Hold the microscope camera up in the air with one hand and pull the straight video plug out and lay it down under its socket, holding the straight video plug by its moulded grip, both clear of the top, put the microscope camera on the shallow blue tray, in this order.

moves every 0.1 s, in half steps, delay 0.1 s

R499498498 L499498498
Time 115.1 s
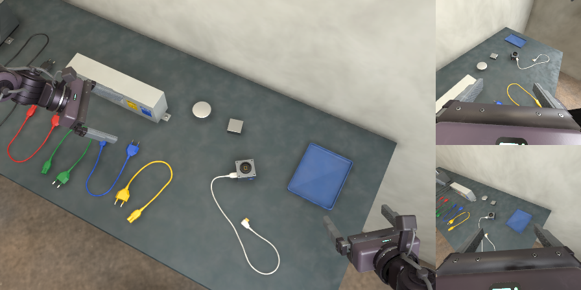C565 R564713312480562576598506520110e564679185 L436736379580560495500493400110e343699317

hold
hold
hold
hold
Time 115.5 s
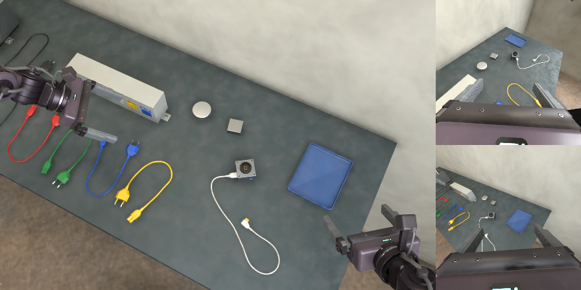C565 R564713313480562576598506520110e565679185 L436736380579561495500493400110e343699317

hold
hold
hold
hold
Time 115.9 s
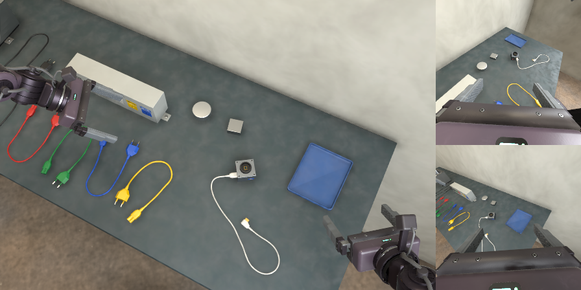C565 R564713313480562576598506520110e565679185 L436736380579561495500493400110e343699317

hold
hold
hold
hold
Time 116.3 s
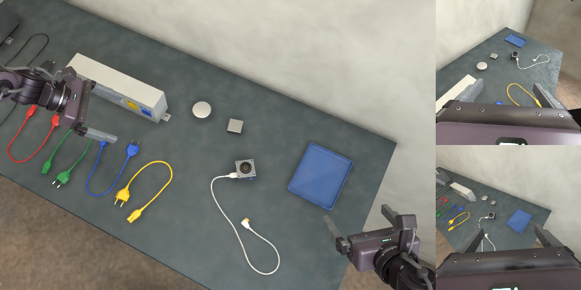C565 R564713313480562576598506520110e565679185 L436736380579561495500493400110e343699317

hold
hold
hold
hold
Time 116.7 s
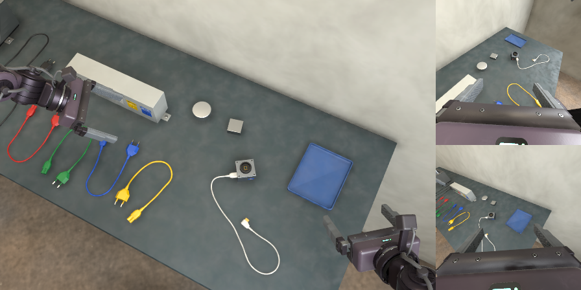C565 R564713313480562576598506520110e565679185 L436736380579561495500493400110e343699317

hold
hold
hold
hold
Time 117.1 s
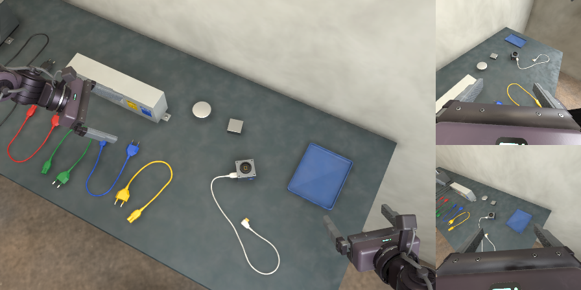C565 R564713313480562576598506520110e565679185 L436736380579561495500493400110e343699317

hold
hold
hold
hold
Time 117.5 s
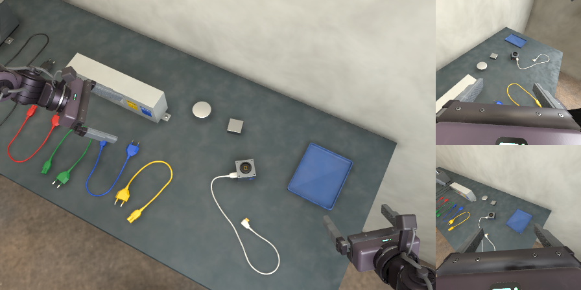C565 R564713313480562576598506520110e565679185 L436736380579561495500493400110e343699317

hold
hold
hold
hold
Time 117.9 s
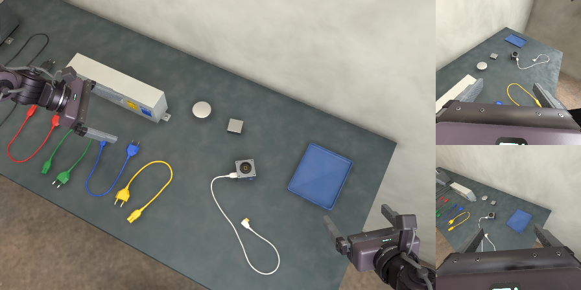C565 R564713313480562576598506520110e565679185 L436736380579561495500493400110e343699317

hold
hold
hold
hold
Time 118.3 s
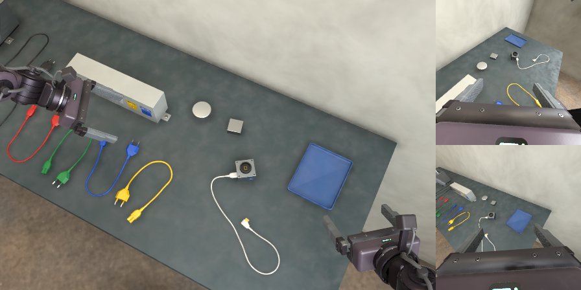C565 R564713313480562576598506520110e565679185 L436736380579561495500493400110e343699317

hold
hold
hold
hold
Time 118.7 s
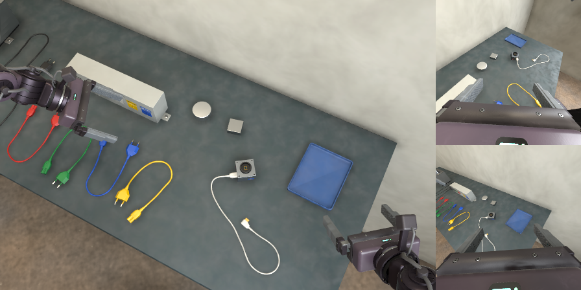C565 R564713313480562576598506520110e565679185 L436736380579561495500493400110e343699317

hold
hold
hold
hold
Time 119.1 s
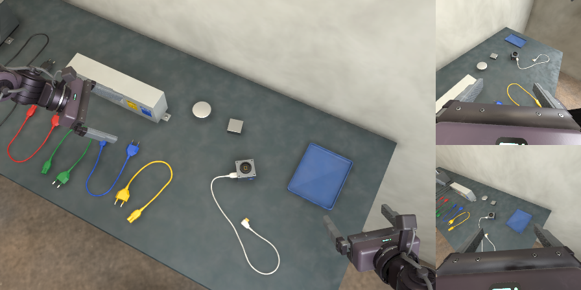C565 R564713313480562576598506520110e565679185 L436736380579561495500493400110e343699317

hold
hold
hold
hold
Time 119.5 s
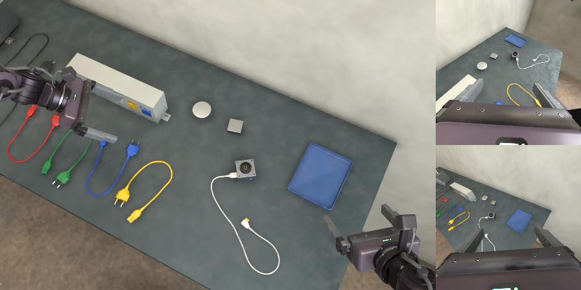C565 R564713313480562576598506520110e565679185 L436736380579561495500493400110e343699317

hold
hold
hold
hold
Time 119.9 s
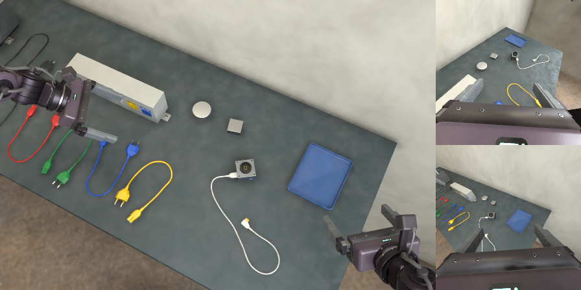C565 R564713313480562576598506520110e565679185 L436736380579561495500493400110e343699317

hold
hold
hold
hold
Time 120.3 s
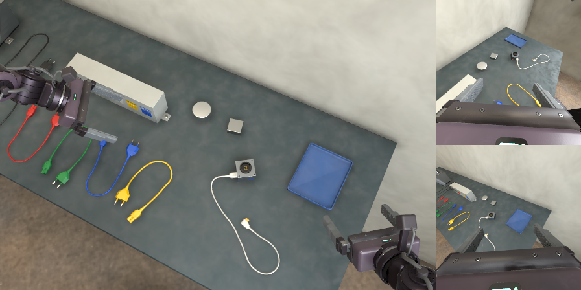C565 R564713313480562576598506520110e565679185 L436736380579561495500493400110e343699317

hold
hold
hold
hold
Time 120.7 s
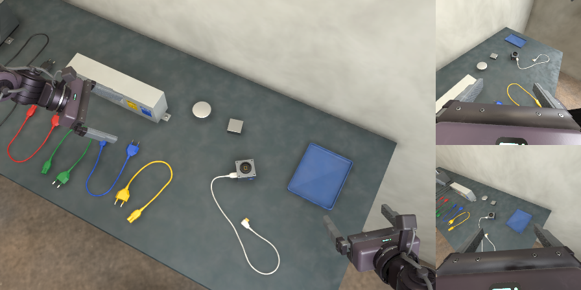C565 R564713313480562576598506520110e565679185 L436736380579561495500493400110e343699317

hold
hold
hold
hold
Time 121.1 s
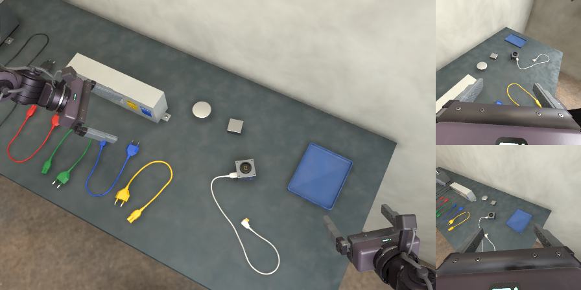C565 R564713313480562576598506520110e565679185 L436736380579561495500493400110e343699317

hold
hold
hold
hold
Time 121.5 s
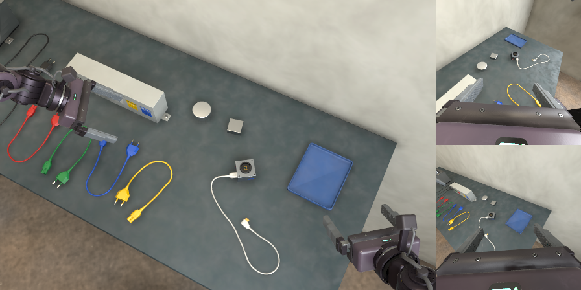C565 R564713313480562576598506520110e565679185 L436736380579561495500493400110e343699317

hold
hold
hold
hold
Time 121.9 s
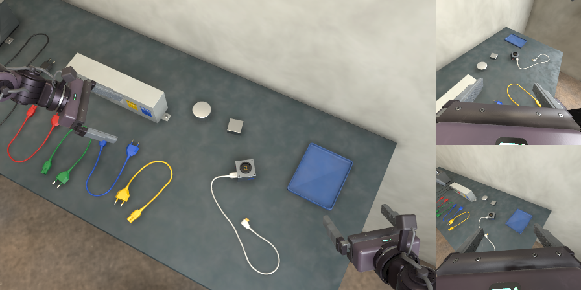C565 R564713313480562576598506520110e565679185 L436736380579561495500493400110e343699317

hold
hold
hold
hold
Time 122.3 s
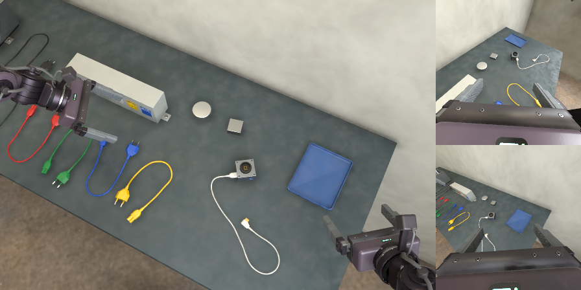C565 R564713313480562576598506520110e565679185 L436736380579561495500493400110e343699317

hold
hold
hold
hold
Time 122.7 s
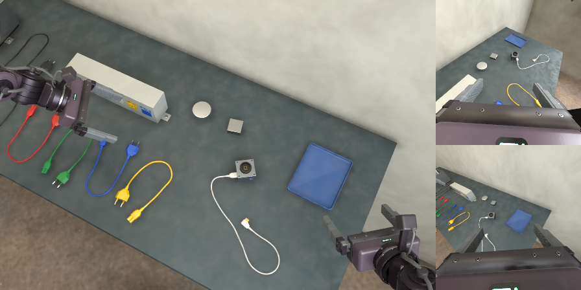C565 R564713313480562576598506520110e565679185 L436736380579561495500493400110e343699317

hold
hold
hold
hold
